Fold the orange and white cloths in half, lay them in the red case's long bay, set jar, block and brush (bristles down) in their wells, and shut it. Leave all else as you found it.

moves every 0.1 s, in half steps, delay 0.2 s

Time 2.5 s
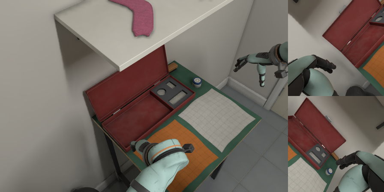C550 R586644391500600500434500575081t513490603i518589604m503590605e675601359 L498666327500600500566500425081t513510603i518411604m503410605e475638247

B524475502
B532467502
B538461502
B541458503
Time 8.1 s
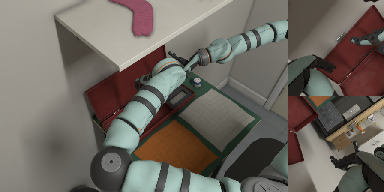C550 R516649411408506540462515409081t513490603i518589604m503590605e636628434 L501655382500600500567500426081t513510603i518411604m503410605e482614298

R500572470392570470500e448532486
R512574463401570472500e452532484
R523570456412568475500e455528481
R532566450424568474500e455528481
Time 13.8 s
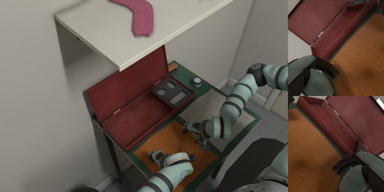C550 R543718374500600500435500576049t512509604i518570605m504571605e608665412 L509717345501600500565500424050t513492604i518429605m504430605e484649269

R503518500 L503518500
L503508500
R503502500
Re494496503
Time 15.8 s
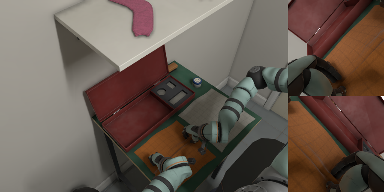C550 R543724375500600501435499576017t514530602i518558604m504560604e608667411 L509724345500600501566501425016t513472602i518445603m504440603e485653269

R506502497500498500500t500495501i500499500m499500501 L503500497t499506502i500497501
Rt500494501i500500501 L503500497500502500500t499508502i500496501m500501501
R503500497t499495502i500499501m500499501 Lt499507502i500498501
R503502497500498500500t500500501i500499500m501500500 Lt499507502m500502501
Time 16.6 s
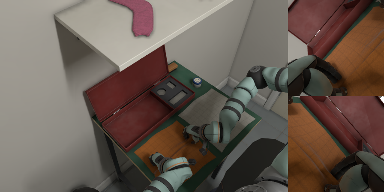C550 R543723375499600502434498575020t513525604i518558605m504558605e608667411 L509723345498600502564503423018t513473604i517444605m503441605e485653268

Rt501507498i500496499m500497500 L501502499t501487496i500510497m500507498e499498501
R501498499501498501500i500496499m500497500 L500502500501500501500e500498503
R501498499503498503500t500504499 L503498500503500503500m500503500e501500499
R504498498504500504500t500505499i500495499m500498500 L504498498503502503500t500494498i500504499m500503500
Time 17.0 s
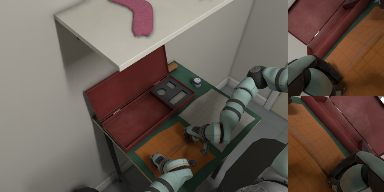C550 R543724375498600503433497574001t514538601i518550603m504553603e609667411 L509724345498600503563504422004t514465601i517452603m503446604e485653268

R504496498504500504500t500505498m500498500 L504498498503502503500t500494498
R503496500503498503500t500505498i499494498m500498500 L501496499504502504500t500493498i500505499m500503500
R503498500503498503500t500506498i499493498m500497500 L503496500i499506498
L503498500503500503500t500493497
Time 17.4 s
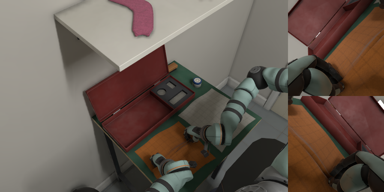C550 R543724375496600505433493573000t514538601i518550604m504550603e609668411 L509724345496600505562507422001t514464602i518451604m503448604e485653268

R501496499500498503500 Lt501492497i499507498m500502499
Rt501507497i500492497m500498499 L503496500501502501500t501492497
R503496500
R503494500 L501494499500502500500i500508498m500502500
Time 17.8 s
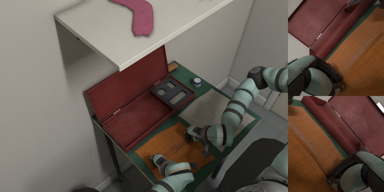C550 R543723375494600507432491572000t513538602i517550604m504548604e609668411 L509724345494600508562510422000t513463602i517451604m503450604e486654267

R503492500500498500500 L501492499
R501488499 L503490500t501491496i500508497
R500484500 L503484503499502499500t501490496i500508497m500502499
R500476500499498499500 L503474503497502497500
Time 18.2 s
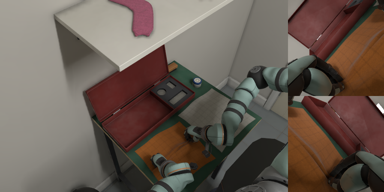C550 R543723375494600507431491572000t514539602i518549604m504548603e609667411 L509723345494600508561510421000t513464602i517452605m503451604e486653267

R501468499497498497500 L504468501497502497500
R501462499e492482509 L504462501
R501460499 L504460501
R501464499501498499500 L503462500
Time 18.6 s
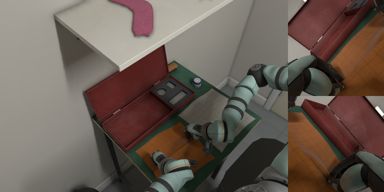C550 R543718374495600505430492571000t514539602i518549604m504548603e609666413 L509718345496600506560508420000t514464602i518452605m503452603e484650267

R501470499 L504470498500502500500
R501482499 L503482500
hold
hold
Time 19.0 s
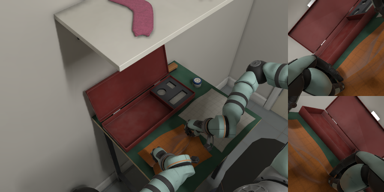C550 R542711374496600505429493570000t514539602i518549604m504548603e607663414 L510711345496600506559507420000t514464602i518452605m503452603e483646266

hold
hold
R497480506497502500500 L497480506499496499500
R491460513493506499500 L491460513497494494500e491468516
R484446523491508498500 L484444521494490492500e487454520
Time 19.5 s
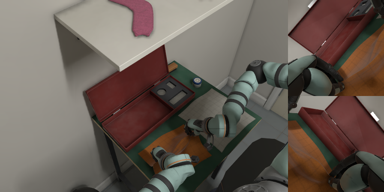C550 R542710374496600506429493570000t514539602i518549604m504548603e607662414 L510710346496600506559507419000t514464602i518452605m503452603e483645266

R476436532491510498500 L476434529495488490500e488452522
R464438546494506503500 L467436543501490496500e491460522
R455448556502500507500 L459448554507492501500e494476524
R448468563506498511500 L451468560513496506500e498494526
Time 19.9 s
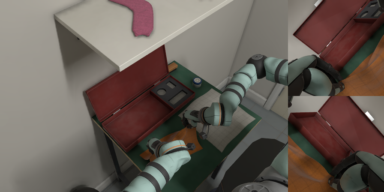C550 R539701378497600501433498574000t514539602i518549604m504548603e606656417 L506701349501600504564502423000t514464602i518452605m503452603e481637270

R444488565511498515500 L445488564515498511500
R442504567513500515500 L444504565515498511500
R445516564513500515500e494498497 L445514564516498512500
R449526559512500516500e494502495 L448524558518498513500
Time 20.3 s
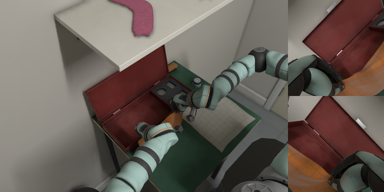C550 R526693392490599503434491574000t514539602i518549604m504548603e606651419 L494693363498599511567509427000t514464602i518452605m503452603e480634275

R453532555514500518500e492510490 L452532553519498512500
R458538549514502521500e491518486 L456538549519498512500
R461544546514502521500 L460544544520498513500
R464546543512502519500 L464546543522498512500
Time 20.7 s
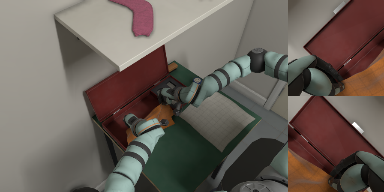C550 R513698406479597512436477573000t514539602i518549604m504548603e604652418 L482698377490597523567523430000t514464602i518452605m503452603e481642281

R468546538512502519500 L468546538519500512500
R472542534511500515500 L470544533513500509500
R476538529506500508500 L474540528510498507500e518532530
R477538528505500507500 L477536528509498505500e519528533
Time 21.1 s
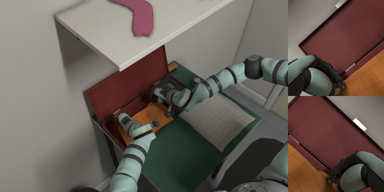C550 R504708417467592522441462571000t514538602i518549604m504548603e602657413 L473708388482592536566538435000t514464602i518452605m503452603e485653286

R479536527503500508500 L479534527507500504500
R483530522505500507500 L481530521504500504500
R487522515 L485524516504500504500
R493512507 L495512509
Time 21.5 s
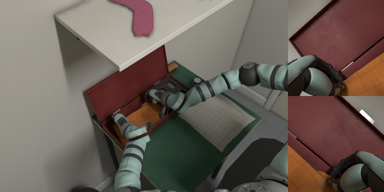C550 R498717424461589525444456570000t514538602i518549604m504548603e597660408 L466716394479589542565544438000t514464602i518452605m503452603e489660293

R500500503500500503500
L503496500
hold
Ri499492498m500499500
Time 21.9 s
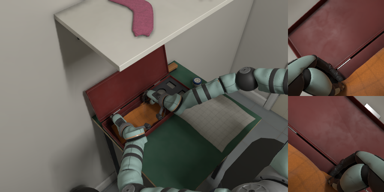C550 R496720426460588526444454569000t514538602i518549604m504548603e595662404 L464720397478587543564546439000t514464602i518452605m503452603e491663295

Rt500502499i500496498m500501500 Lt500496498i499505498m500499500
Rt499492502i500502500m500505501 Lt500506501i500498500m500495501
Rt499486503i500506501m500508502 Lt499512502i500493501m500493502
Rt499485503i500507502 Lt499514502i500492501
Ri500505501m500504501 Lt499509502m500496501
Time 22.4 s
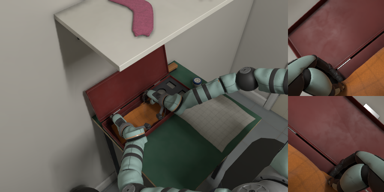C550 R496720426459587526445454569000t513537602i518549604m504549604e595662404 L464720397478587543564546439001t513464602i517452604m503451604e491663295

Rt500496500
Lt500501500
hold
hold
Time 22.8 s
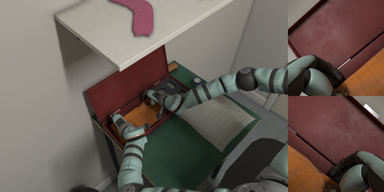C550 R496720426459587526445454569020t513523604i518556605m504556605e595662404 L464720397478587543564547439020t512477605i518444605m503444605e491663295

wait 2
R507478495498500496500e501484511 L505476494496500499500
R511456491497500492500e506472527 L511454491493500496500
R516444488494500489500e511468532 L515442489490500496500
R523440486492498488500t500497500i500503500m500503500e516466536 L522440488487502494500t500503500i500497500m500497500
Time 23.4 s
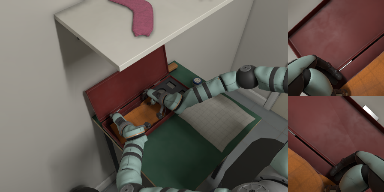C550 R496718426460588526444455570020t513523604i518556605m504556605e595660405 L464718397478588542564546438020t512477604i518444605m503444605e490661295

R543450491492498488500t500491500i500508500m500508500e530470541 L543452491484502494500t500509500i500492500m500492500
R566466495494500486500t500486500i500513500m500513500e546478544 L566466495484502494500t500514500i500487500m500487500
R588480501492502485500t500487500i500512500m500512500e560484547 L588480501484504494500t500512500i500488500m500488500
R602490504491502483500e570488548 L601490505483504495500
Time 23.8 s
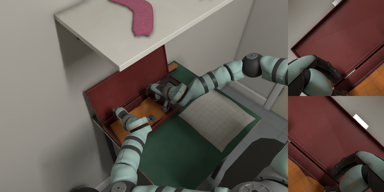C550 R502707423468592521440463571026t513521604i518559605m503559605e600654414 L470707394482592534566537434026t512480604i518441605m503441605e485651293

R608496506491502483500e574486543 L605494506483502495500
R608498506491502483500e574484537 L604494505483502495500
R608496503492502482500e574480532 L605494503483502495500
R608496503492500482500e575478528 L605496503484502494500
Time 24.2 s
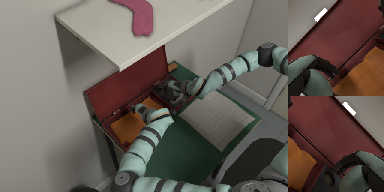C550 R526705424481597515437476574050t512508604i518570605m503570605e615650424 L493705394487597521565524428049t512491604i518430605m503430605e487651299

R606496505491500486500e582474523 L604494505487502494500
R608498503492502490500e584474517 L604496505490502493500
R608496503494502492500 L603496502490502493500
R608498503492500490500 L603496502493500493500e542516555
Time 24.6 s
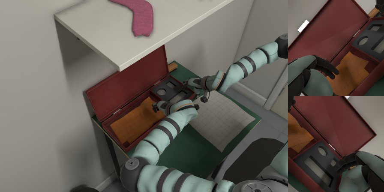C550 R549704424491599510435487575050t513508604i518570605m503570605e633646431 L517705395492599511565514425050t512492604i518429605m503429605e492654310

R608498503491500492500 L603494502493500493500e547514556
R608498503493502493500 L602496501493500493500e552516553
R603500502493502493500 L598500500493500493500
R593506498493500493500 L589506497494500495500
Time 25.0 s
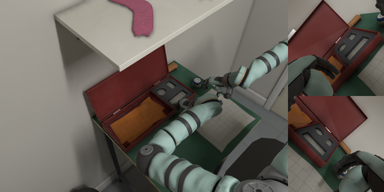C550 R573704425496600505435494575050t513508604i518570605m503570605e653639432 L540704396496600504565506424050t512492604i518429605m503429605e502658322

R572524489494500495500 L569522490496500496500
R549540482 L547538481
R527540482 L526540480
R515532484 L513534482
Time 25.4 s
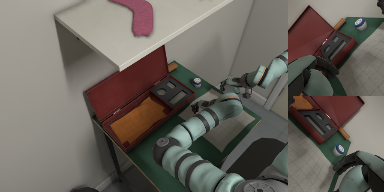C550 R591708424500600500435500576050t513508604i518571605m503570605e670633429 L558708395500600500565500424050t512492604i518429605m503429605e513663330

R507518490 L507516490
hold
L500498497
L500498497
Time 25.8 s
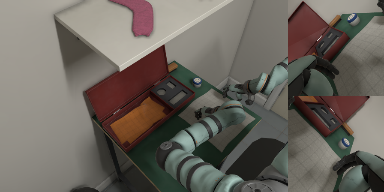C550 R595715422500600500435500576050t513508604i518571605m503570605e673637427 L561714392500600500565500424050t512492604i518429605m503429605e516667329

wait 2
R498496496 L498496496
hold
R497496497 L498498496
hold
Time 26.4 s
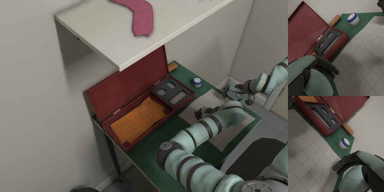C550 R594715422500600500435500576050t513508604i518570605m503570605e672637427 L560715392500600500565500424050t512492604i518429605m503429605e516667329

hold
hold
R481490494501492501500t500507500i500494500m500494500 L481490497503506500500t500493500i500505500m500506500
R459484492503484503500t500513500i500489500m500489500 L460482493504514501500t500488500i500511500m500511500
R433478490502478504500t500513500i500488500m500488500e457500515 L436476490504522501500t500487500i500512500m500512500e433460466
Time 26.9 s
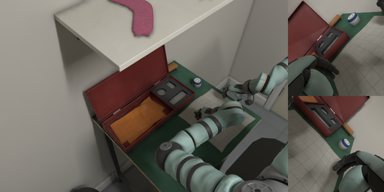C550 R594714422500600500435500576050t513508604i518571605m503570605e672637427 L560715392500600500565500424050t512492604i518429605m503429605e516667328

R414472487502472507500t500502500i500497500m500497500e444498517 L416472488506526500500t500496500i500506500m500505500e420448451
R404470486502468507500t501510498i500493499m500496499 L406472488507530501500t501490498i500507499m500504499e418446436
R400474485503464508500t500499500i500497500m500497500 L403476485509532502500t501500500i500503500m500503500e423448427
R400482485503464508500t500503500i500496500m500495500 L402482486509534502500t500497500i500503500m500504500
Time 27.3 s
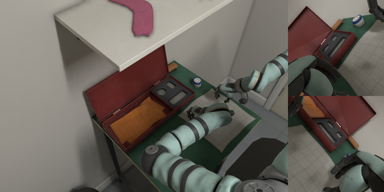C550 R580710420497600501423497564028t513519604i518560605m503560606e663637430 L547710391500600504553503415027t512480604i518440606m503441605e502659321

R402488486503464508500t500503500i500497500m500498500 L403488488507534501500t501490498i500508498m500504499
R400492488503464508500t502520494i499487496m500494497 L403494488507534501500t500500501i500501500m500501500
R400498488502466510500t500500501i500499500m500499500 L403498488507534501500t500494498i500505498m500503499
R399500487502464510500t501508498i500494498m500496499 L403500488507534501500t499504501i500497501m500499501e475448450
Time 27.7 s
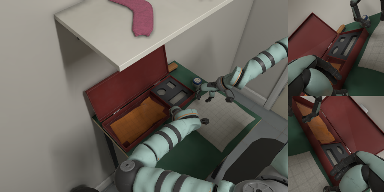C550 R558707417491600501409491541022t513522604i518556605m504556605e648639433 L525707388500600510530510405019t513476604i518445605m503444605e487648304

R399498487503464508500t499491503i501507502m500502502 L403500488510534501500e482440470
R400498488503464508500i500505501m500502501 L406500488508534500500
R403500488502466510500e396470478 L410500489508534500500
R413500489502470510500e395456470 L416498491509528502500t500501500i500499500
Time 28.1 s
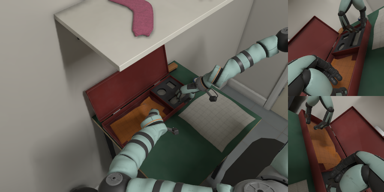C550 R535707415485599500402486515009t514530603i518550604m504553604e630639432 L503708386502599516504515401017t513475604i518446605m503445605e482637293

R425500491502472507500e389442456 L420492495509522502500
R439498493502478504500 L436490493506520503500e523462558
R452494497503484506500 L456496489501518501500e508504526
R470492497503490506500 L476500491500510500500
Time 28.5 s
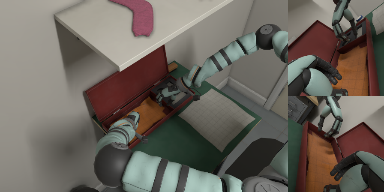C550 R515708412480598496402480490020t513523605i517556605m503556605e607629425 L484708385505597522483522404020t512476604i518445605m503444606e484617304

L494500495
R504496498500500500500
hold
hold
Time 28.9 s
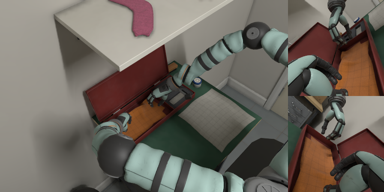C550 R507708412478597496404478482020t513523605i517556605m503556605e593621416 L476708383506597522474523406020t512477604i518444605m503444606e485617307

L501498499
hold
hold
R507498498
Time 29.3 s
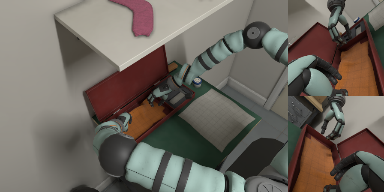C550 R507708412478597496404478482020t513523605i517556605m503556605e593621416 L477708384506597522475523406020t512477604i518444605m503444606e485617307

hold
hold
hold
hold
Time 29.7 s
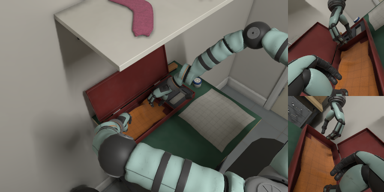C550 R508708412478598496404478482020t513523605i517556605m503556605e594621417 L477708384506597522475523406020t512477604i518444605m503444606e485617307

R511510491 L508512491
R516526485 L513528485e492534488
R519538482 L518538484e492542482
R520542481 L519542482
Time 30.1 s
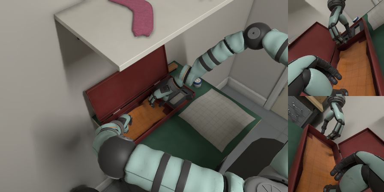C550 R509710411478598496404478482020t513523605i517556605m503556605e595623417 L478710382506597522475523406020t512477604i518444605m503444606e485618306

R519534485 L516534485
R514524491 L509526490
R508520494 L507520493
R505518494 L506516497
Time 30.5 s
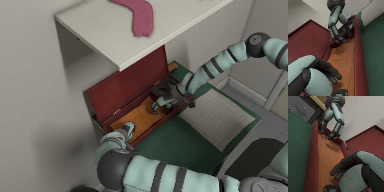C550 R512718408478598496404478482020t513523605i517556605m503556605e601635421 L480719379506597522475523406020t512477604i518444605m503444606e483626302

R504508496 L504508498
hold
R503502497t501499500 L503502500500502500500
L501502501t502502501
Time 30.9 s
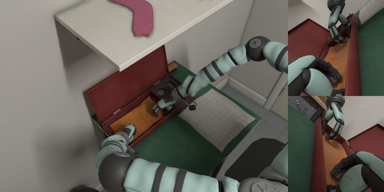C550 R512721407478598496404478482020t512524605i517556605m503556605e602639420 L481721379506597522475523406019t512476604i518444605m503444606e483629302

hold
Rt502498500
R503500500 L501502499t501502501
R503500503t503498500 L499502499
R503500503 L499502499t501503501
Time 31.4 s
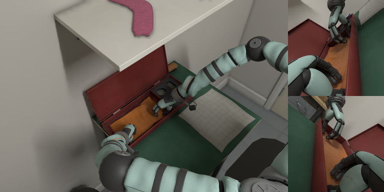C550 R512721407478598496404478482019t511524604i517556605m503556605e602639420 L481721379506597522474523406019t512476604i518444605m503444606e483629303

R504500504 L499502499
R504498504t501497501 L497502497t500504501
R503498506 L496502499t499505501
R503498506t499495502 L496502499t498506501
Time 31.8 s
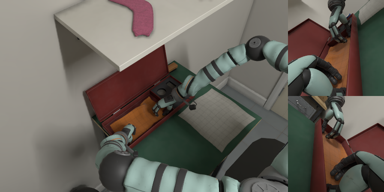C550 R513721408478598496404478482018t514525603i517556605m503556605e601638420 L480721379506597522474523406018t514475604i518444605m503444606e483629303

R504500504t497495501 L494502497
R504500504 Lt495507501
R503500506t496494501 L494502497t494508501
R503500506t495494501 L494502497t493509501
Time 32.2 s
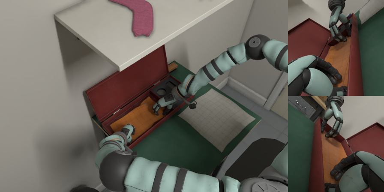C550 R513721409478597496404478482018t516525604i517556605m503556605e600637420 L479722378507597522474523406017t517474604i518444605m503444606e483629303

R503500506 L493502496
R503500506t494494501 L493502496t492510501
R502500507t494494501 L493502496
Lt492510501
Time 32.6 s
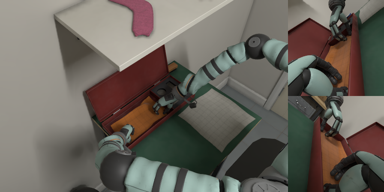C550 R513721410478597496404478482019t515524604i517556605m503556605e600636420 L479721378507597522474523406018t515474604i518444605m503444606e483629303

Rt495494501 Lt492510501
Lt493511501
Rt495494500 Lt493511501
hold
